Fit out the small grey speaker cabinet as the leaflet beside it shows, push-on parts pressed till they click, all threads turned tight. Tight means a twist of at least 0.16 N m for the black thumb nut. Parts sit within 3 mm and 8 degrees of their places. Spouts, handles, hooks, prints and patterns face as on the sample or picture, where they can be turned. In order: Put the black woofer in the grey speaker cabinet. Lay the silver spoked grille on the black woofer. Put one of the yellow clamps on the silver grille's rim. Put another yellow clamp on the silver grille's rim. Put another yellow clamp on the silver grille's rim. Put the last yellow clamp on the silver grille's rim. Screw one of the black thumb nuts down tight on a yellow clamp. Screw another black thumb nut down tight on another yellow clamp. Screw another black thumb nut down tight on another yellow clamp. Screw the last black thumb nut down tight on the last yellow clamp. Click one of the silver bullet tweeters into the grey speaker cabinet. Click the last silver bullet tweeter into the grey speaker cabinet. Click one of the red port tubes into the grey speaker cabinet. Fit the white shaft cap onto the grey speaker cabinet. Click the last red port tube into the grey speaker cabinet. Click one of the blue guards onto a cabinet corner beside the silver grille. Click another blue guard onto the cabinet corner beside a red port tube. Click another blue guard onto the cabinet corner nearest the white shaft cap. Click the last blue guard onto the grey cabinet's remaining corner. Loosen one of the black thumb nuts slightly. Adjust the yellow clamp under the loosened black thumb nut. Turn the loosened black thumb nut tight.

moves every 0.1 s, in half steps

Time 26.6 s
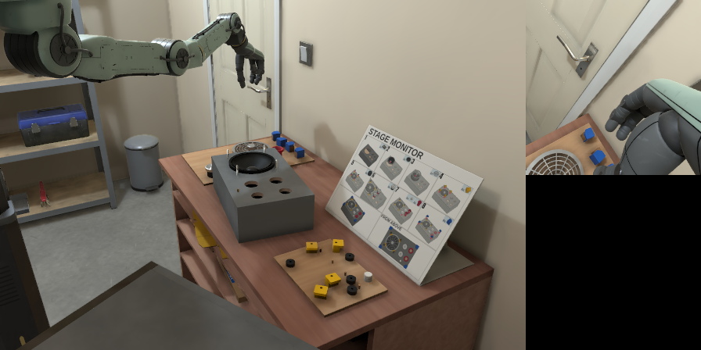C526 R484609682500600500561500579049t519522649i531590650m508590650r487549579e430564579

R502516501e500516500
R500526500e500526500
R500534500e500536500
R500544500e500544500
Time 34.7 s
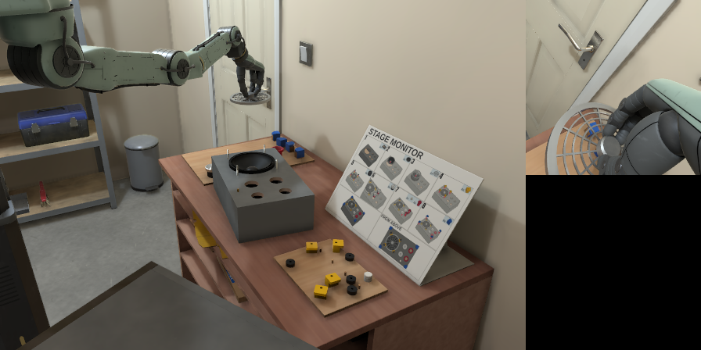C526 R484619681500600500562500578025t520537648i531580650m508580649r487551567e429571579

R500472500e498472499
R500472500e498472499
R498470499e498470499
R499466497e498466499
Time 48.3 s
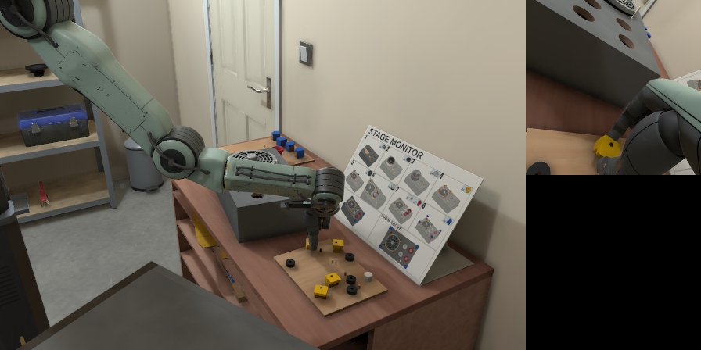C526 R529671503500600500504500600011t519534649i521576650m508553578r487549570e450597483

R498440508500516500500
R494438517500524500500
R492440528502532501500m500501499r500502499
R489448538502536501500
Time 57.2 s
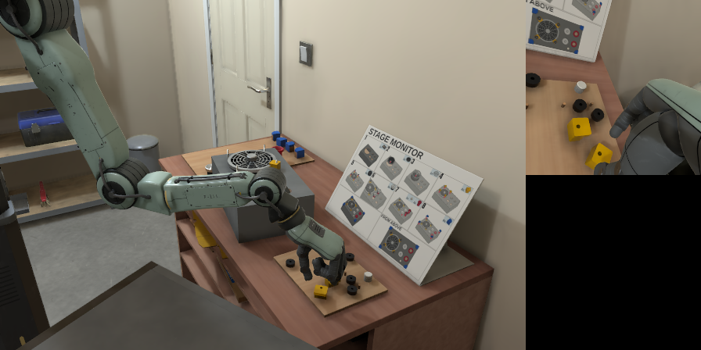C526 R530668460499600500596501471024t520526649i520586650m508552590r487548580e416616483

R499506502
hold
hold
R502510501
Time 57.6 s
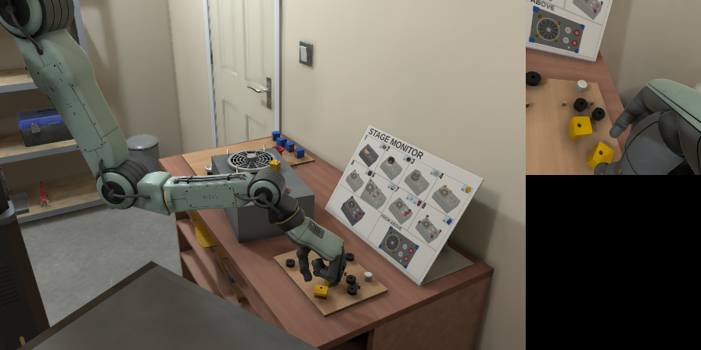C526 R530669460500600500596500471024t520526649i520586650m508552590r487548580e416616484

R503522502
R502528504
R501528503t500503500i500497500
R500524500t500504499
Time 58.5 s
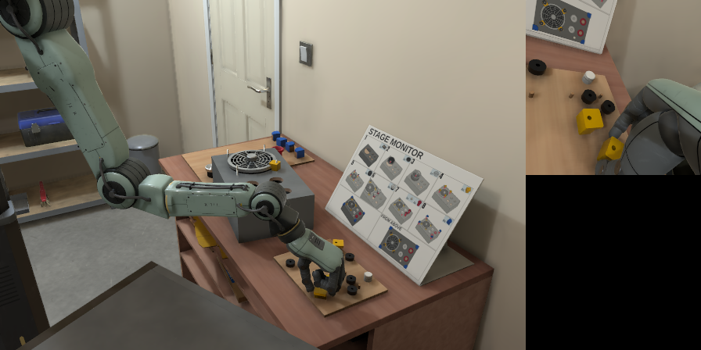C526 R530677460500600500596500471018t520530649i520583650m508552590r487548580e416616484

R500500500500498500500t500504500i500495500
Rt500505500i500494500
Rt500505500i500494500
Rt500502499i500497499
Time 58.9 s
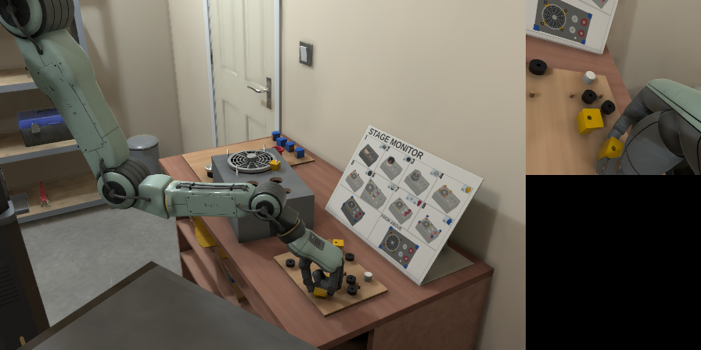C526 R530677460500600500596500472013t520533649i520579651m508552590r487548580e416616484

Rt500507498i501492498m500500498r500500498
Rt501513497i502486496m500499496r500500496
Rt501515496i502485496
Rt502516496m500500496r500500496
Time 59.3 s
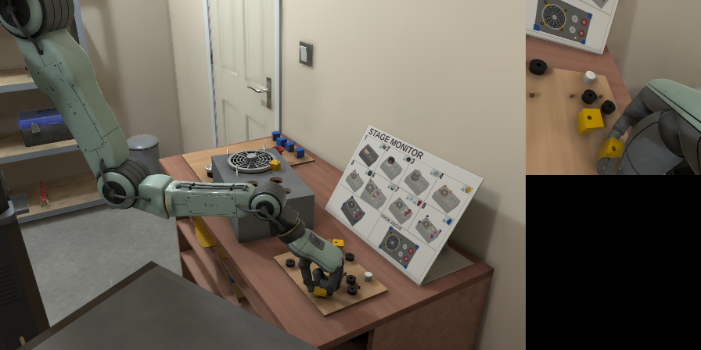C526 R530677460500600500596500472011t519534648i521577650m508551586r487548576e416616484

Ri503485496m500500496r500500497
Rm500500496r500500497
Rm500500496r500501497
hold
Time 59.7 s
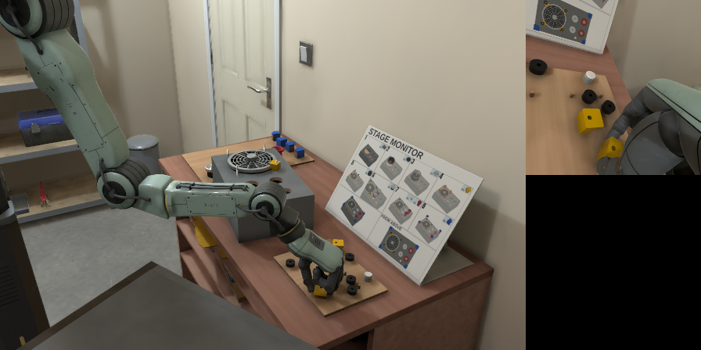C526 R530677460500600500596500472012t519534648i522577650m508552581r487549572e416616484

R500496500m500500496r500501497
R500482500
R499466502m500501497r500501497
R496448518500502500500
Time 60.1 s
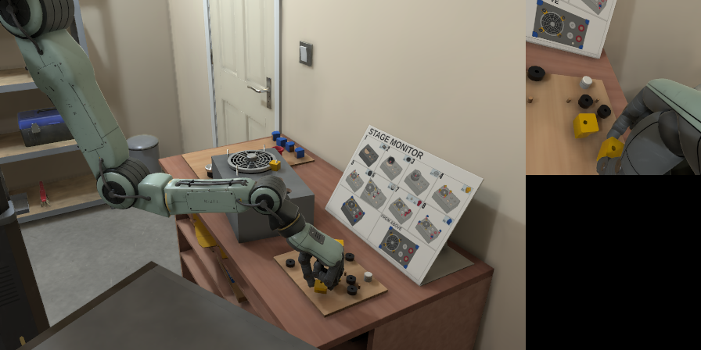C526 R530671461500600500596500472012t519534648i522577650m508553577r487550569e416616484

R492438540
R486440564500502500500i501485495m500501499r500501499
R481450585500502500500
R479460595500504500500
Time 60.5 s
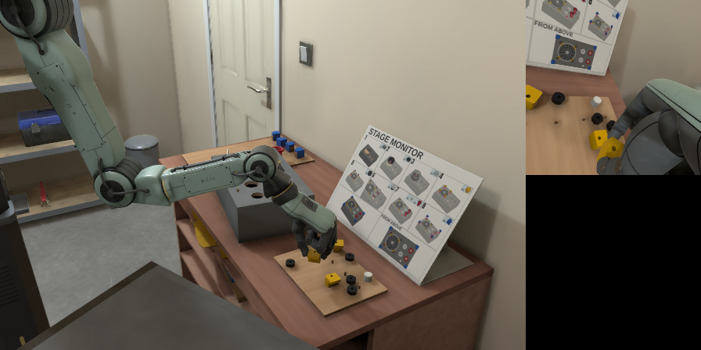C526 R527659476501600499595499470012t519534648i521577650m508554576r487551567e412618488

R480464598
R479468600501504503500
R479470600
R479474600502504501500
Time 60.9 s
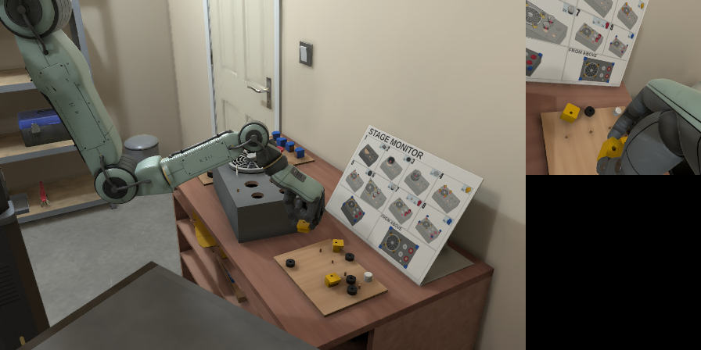C526 R522652498501600499594499467012t519534648i521577650m508554576r487551567e410618493

R479474600
R478476601502502501500
R479476600502504501500
R480476601502504501500
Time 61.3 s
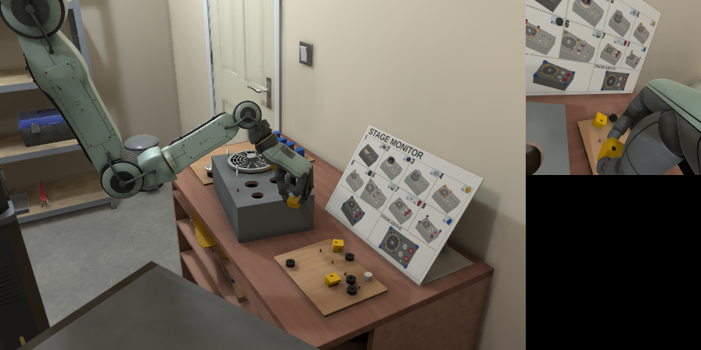C526 R517646520501600500593499464012t519534648i521577650m508554576r487551567e410618499

R480478601502504501500
R478480601501504503500
R478480601
R478482601500502500500
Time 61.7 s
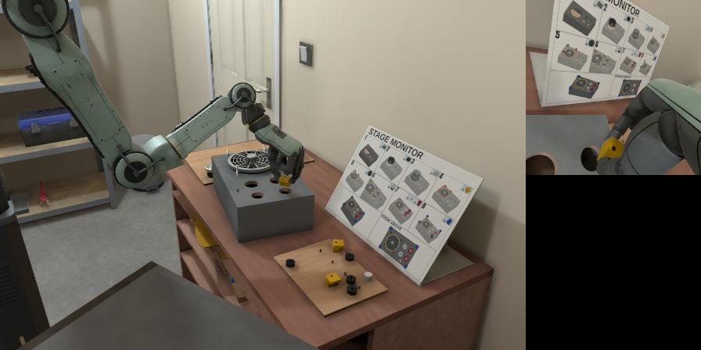C526 R512642542500600499592499462012t519534648i521577650m508554576r487551567e413616508

R480482601500504500500
R480482601502504501500
R478482601502504501500
R478486601502504501500
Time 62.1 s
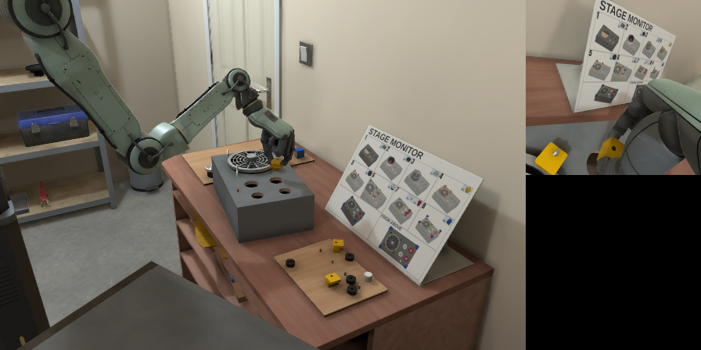C526 R507638565501600500591499458012t519534648i521577650m508554576r487551567e417612519

R478486601500504500500
R478486601
R478488601502502501500
R478490601502504501500
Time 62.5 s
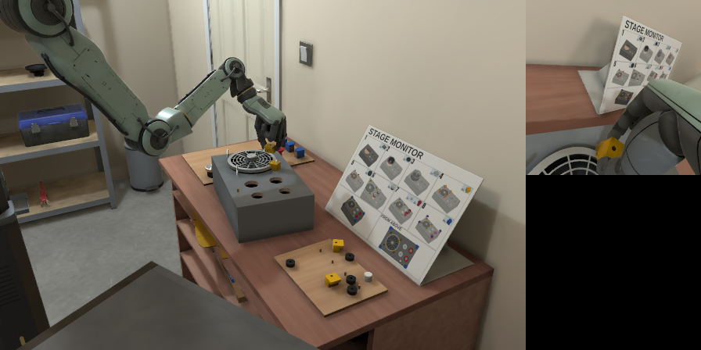C526 R502636587500600499590500456012t519534648i521577650m508554576r487551567e420606533

R479492600t503516496i502486496
R480498598500502500500
R482504587502502501500
R487514560502502501500
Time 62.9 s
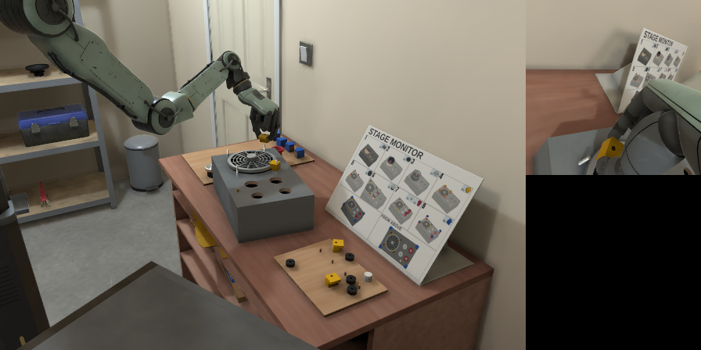C526 R498636607500600499589500454012t520534648i521577650m508554576r487551567e422596547

R494520529
R499514509
R500504500
hold
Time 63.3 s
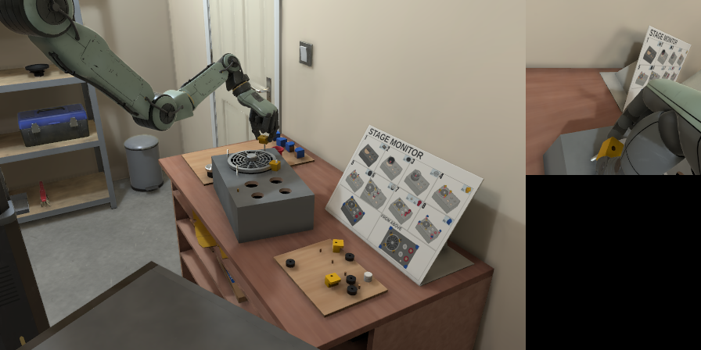C526 R498638609500600499589500454012t520534648i521577650m508554576r487551567e422594549

hold
hold
R501504498
R504508498
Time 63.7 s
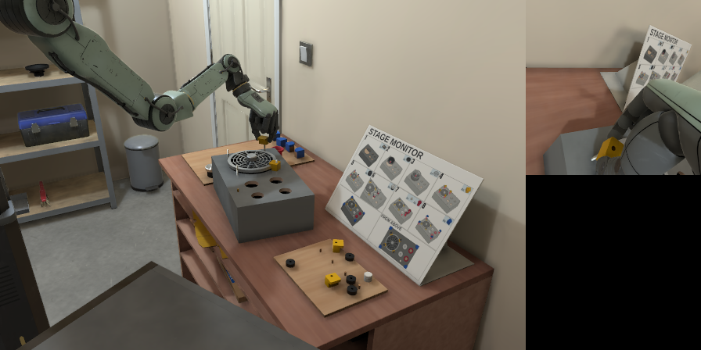C526 R498639609500600500589500454012t520534648i521577650m508554576r487551567e422595549

R504510498
R501510498
R500510500
R500510500
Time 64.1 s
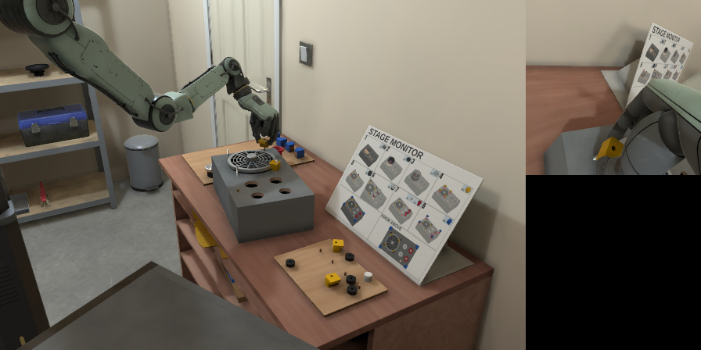C526 R498641609500600499589500454012t520534648i521577650m508554576r487551567e422595549

R502508501
R502510501
R501510503
R499510502
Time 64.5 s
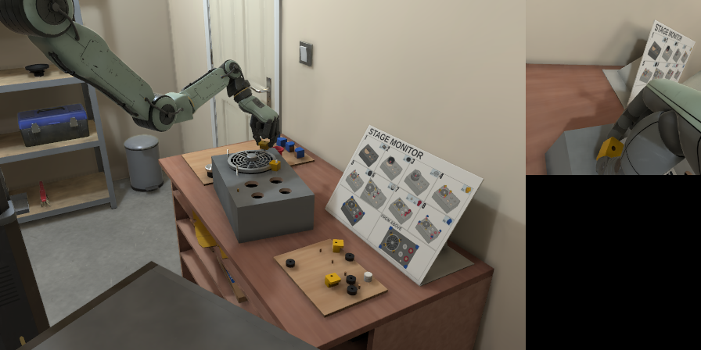C526 R498644609500600499589500454012t520534648i521577650m508554576r487551567e422595549

R500508500
R500510500502500501500
R500512500
R500510500
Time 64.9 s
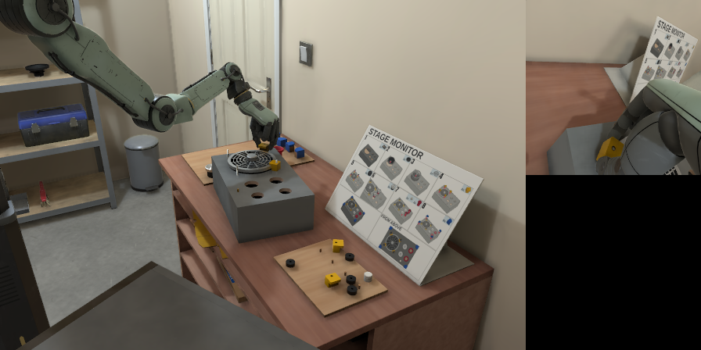C526 R498646609499600500589501454012t520534648i521577650m508554576r487551567e422595548

R500510500
R500510500
R500510500
R500510500
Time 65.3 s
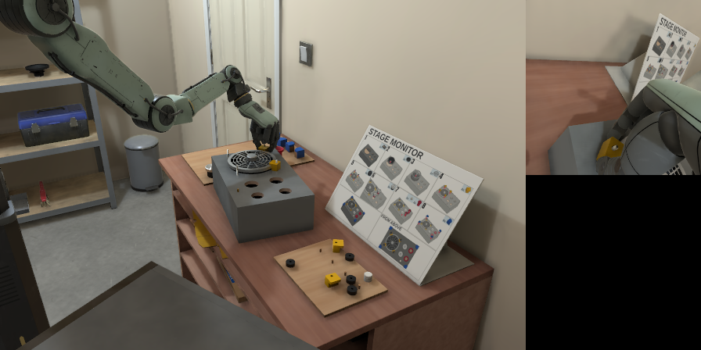C526 R498648609499600500589501454012t520534648i521577650m508554576r487551567e422595548

R501510498
R499510497
hold
hold
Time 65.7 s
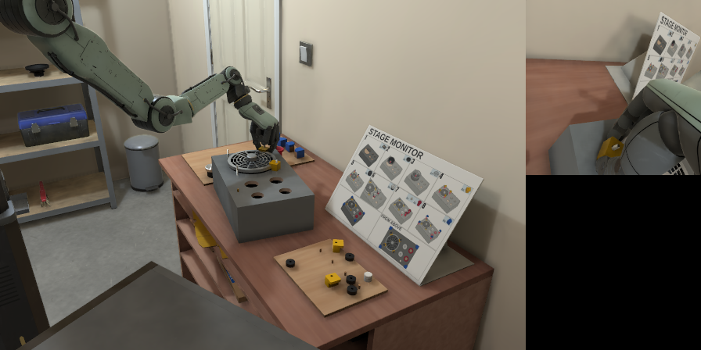C526 R498649609500600501589501454012t520534648i521577650m508554576r487551567e422595548

hold
R500506500t500508498i501493498
R500504500t500501500i500500501
Rt500499500i500501500
hold
Rt500499500i500500499
R498500499i500501500
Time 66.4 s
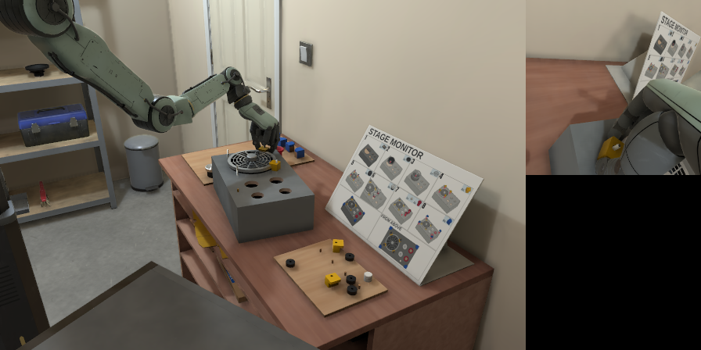C526 R498649609499600500589501454015t520532649i520579650m508554576r487551567e422595548

R498482499t500495500i499505500m500500501r500500501
R501464494t500493500i499507500m500499506r500498506
R508452472500496500500t500496500i499505500m500500507r500499506
R517454442500490500500t499500500i500501500m500500507r500499507
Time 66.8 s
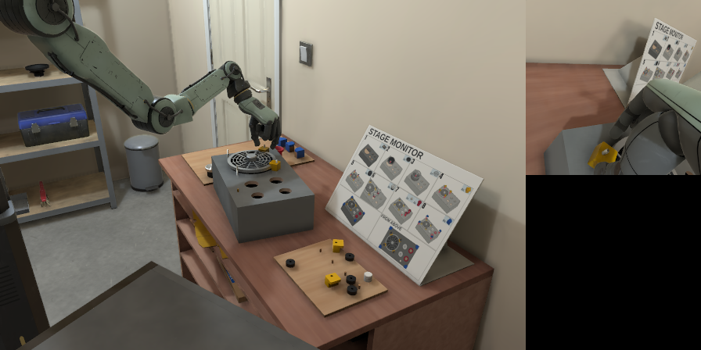C526 R499643607500600500589501455024t520526649i520585650m508553581r487550572e422597546

R524470416500488500500t499500500i500501500m500500503r500499506
R527486402500486500500t500499500m500500503r500499505
R530500398499484502500t500499500m500500503r500499503
R530506398497482501500
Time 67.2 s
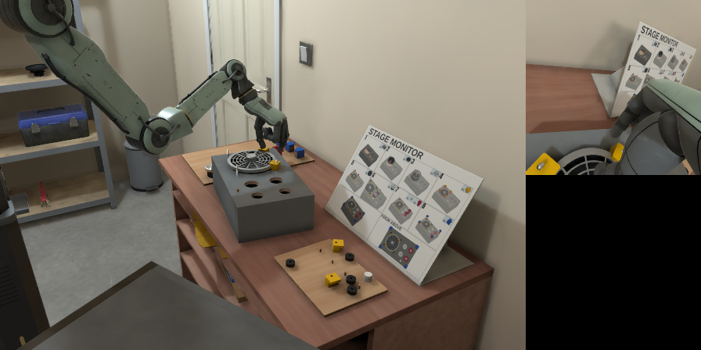C526 R505639587499600501594501465025t519526649i520587650m508553586r487549579e420606532

R528508400498482499500m500500503r500500501
R528510397500482500500
R528512397500482500500m500500502
R530516398501482498500m500500502
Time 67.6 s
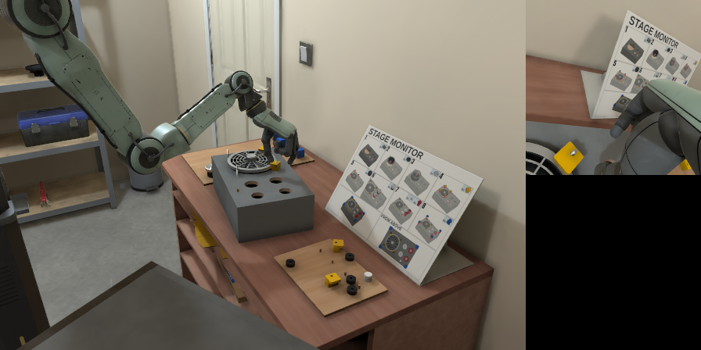C526 R511641564499600500598501479025t519526649i520587650m508553588r487549580e417613517

R528516400499482497500
R528516400498480499500
R527518402500480500500
R528520400500482500500
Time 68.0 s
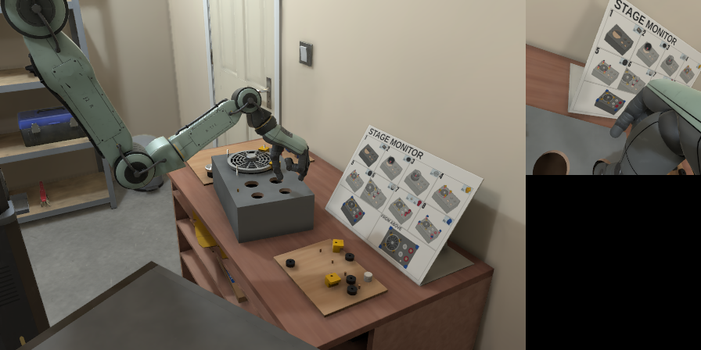C526 R517644543499600500600501494025t519526649i520587650m508552590r487549580e414616505

R527520399498482499500
R527520402498480499500
R527522402501480498500
R528522400501482498500
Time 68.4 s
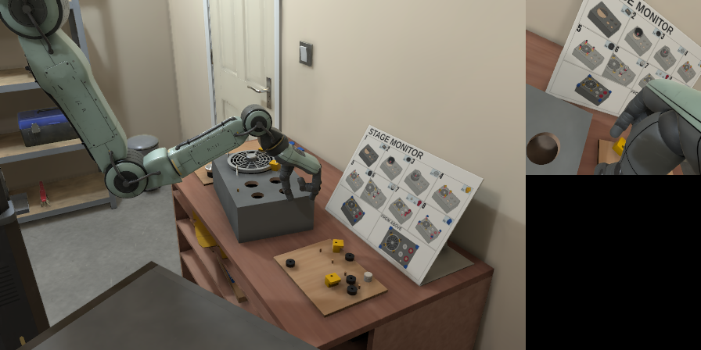C526 R523649521500600500600500509025t519526649i520587650m508552590r487549580e413617497

R528524400498482499500
R527526402498482499500
R527528402500482500500
R527528402500482500500
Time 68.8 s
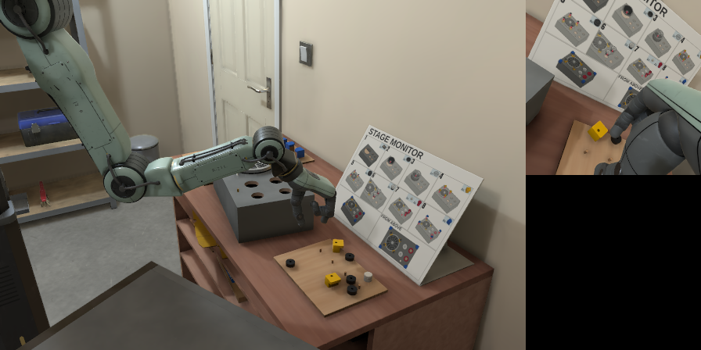C526 R530655499500600501597500523025t519526649i520587650m508552590r487549580e418616490

R529528403498482499500
R527532406498484499500
R524536411498486499500
R522540422501488498500
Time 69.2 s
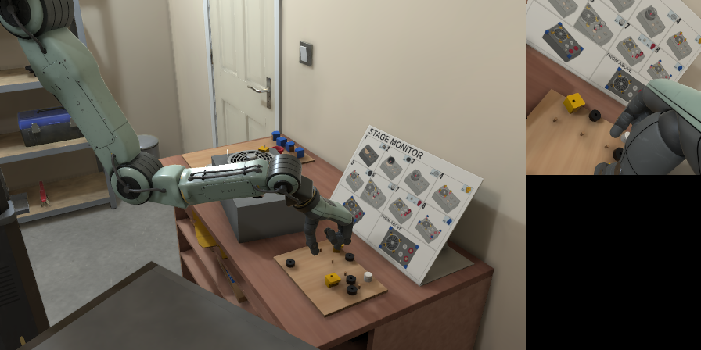C526 R536662478500600500594500535025t519526649i520587650m508552590r487549580e426612481

R514538450501492498500
R505534480498496499500
R499520497
hold
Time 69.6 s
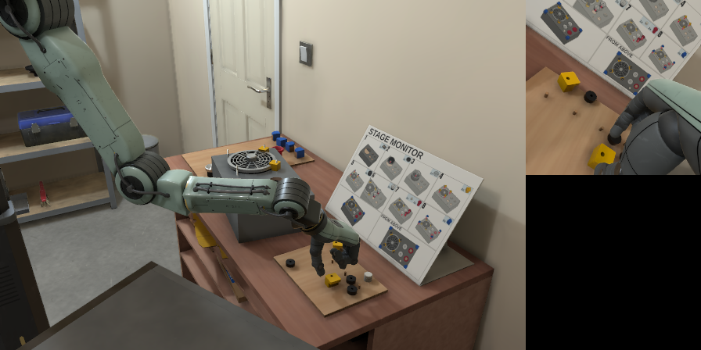C526 R538669471500600501592500539025t519526649i520587650m508552590r487549580e429610478

hold
hold
R501512498
R501522498500498500500
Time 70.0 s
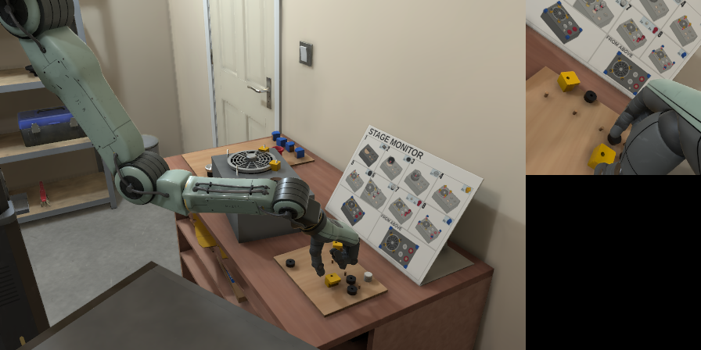C526 R538670471500600500592500539025t519526649i520587650m508552590r487549580e429610478

R500526500
R500526500t500502500i500498500
R500522500t500501500i500499500
R500516500t500505499i500495499m500500499r500500499
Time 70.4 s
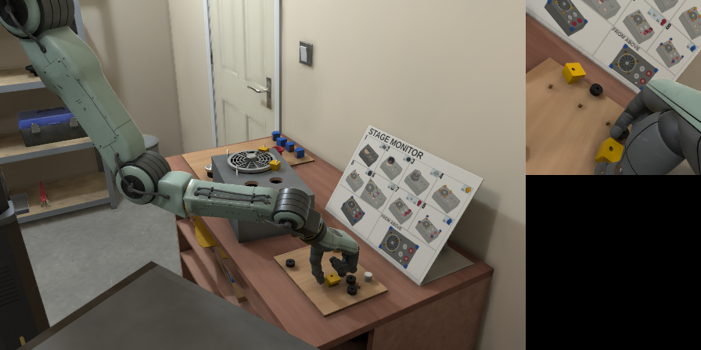C526 R538676471500600500592500540023t520527649i520586650m508552590r487549580e430610478

R500508500t500501500i500498500m499500500r500499500
Rt500502500i500498500r500499500
Rt501507499i501493499m500500498r500500498
Rt500501500i500498500m500500501r500501500
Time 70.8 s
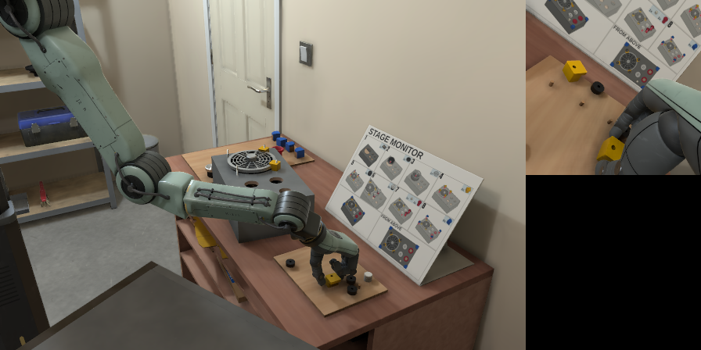C526 R538677471500600500592500540017t520531648i520582650m508552589r487548579e430610478

Rt500503500i500497500m500500501
Rt500499500i500501500
Rt500506499i501493499m500500498r500500499
Rt501512497i502488497m500500496r500500496
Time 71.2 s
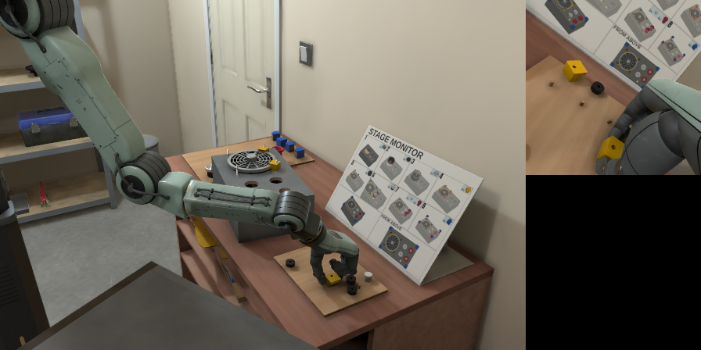C526 R538677471500600500592500540014t520533648i521580649m508552589r487549579e430610478

Rt501514497i502487497
Ri502488497m500500496r500500497
Ri501487497m500500496r500500497
Rm500500496r500500497
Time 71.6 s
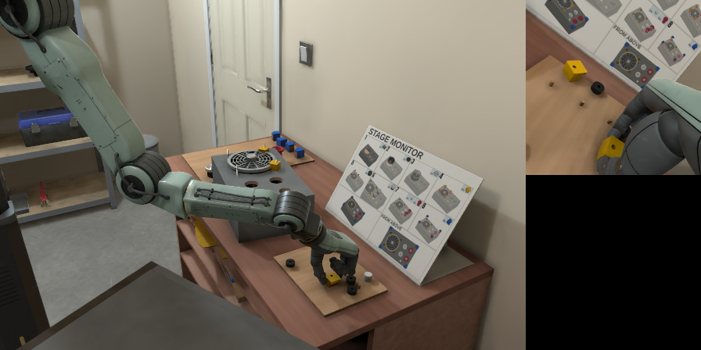C526 R538677471500600500592500540011t520535648i521578650m508552583r487549574e430610478

Rt501513497m500500496r500500497
Rm500500496r500501497
R500492500
R500476500m500501497r500501497
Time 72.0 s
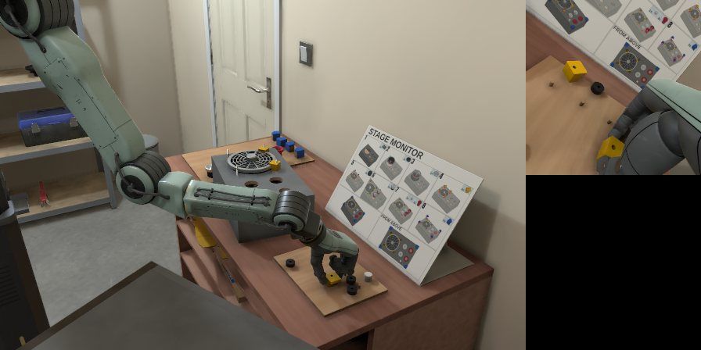C526 R538676471500600500592500540011t520535648i520578650m508552579r487550571e429610478

R495456509
R488440523499496502500
R477436542499492502500m500501499r500502499
R466442563500490500500
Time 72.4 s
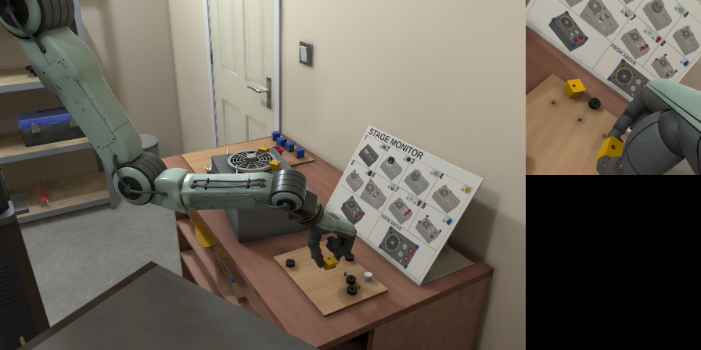C526 R535664476500600500591500543012t520535648i520578650m508554576r487551568e426612480

R457450577502490501500
R453456584502488501500
R452462586501486503500
R451466587501486503500
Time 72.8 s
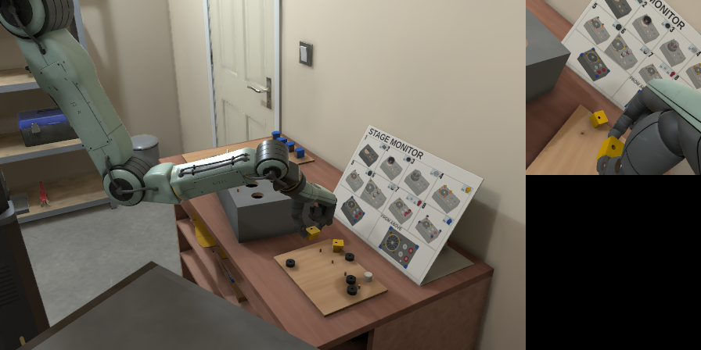C526 R525654493500600500587500550012t520535648i520578650m508554576r487552568e418616486

R453468588502488501500
R453470588502486501500
R451470587502486501500
R451472587502486501500
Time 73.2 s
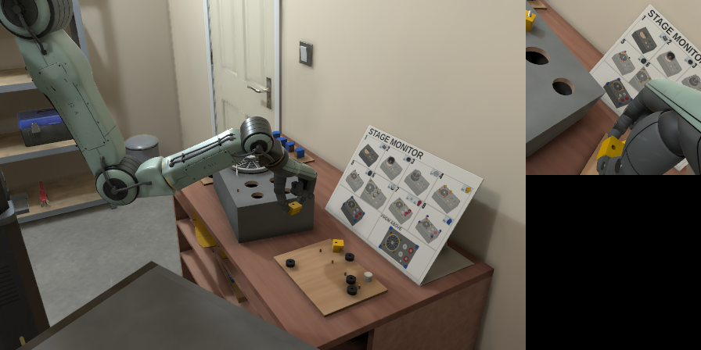C526 R515647512501600500581500558012t520535648i520578650m508554576r487552568e411618491

R450474589501484503500
R453474588502484501500
R453476588502486501500
R451478587502486501500
